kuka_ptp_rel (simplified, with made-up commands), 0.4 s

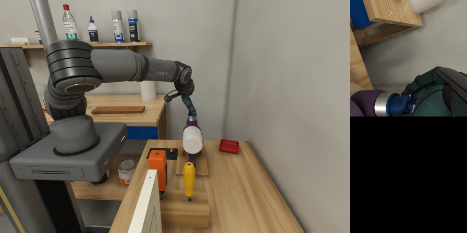R joints 53 62 88 112 -47 38 -62, 467 193 224, 40 7 -91, -18 98 0, 24, tips 13 20 104, 18 57 105, 3 56 105. Torso joints 565. Base. Camera 452 -501 486, -8 92 -38, 100 7 -2

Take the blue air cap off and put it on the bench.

PTP_REL {A1 0.53, A2 -0.95, A3 2.43, A4 -0.93, A5 1.51, A6 2.17, A7 0.22}
GRIP(9.2)
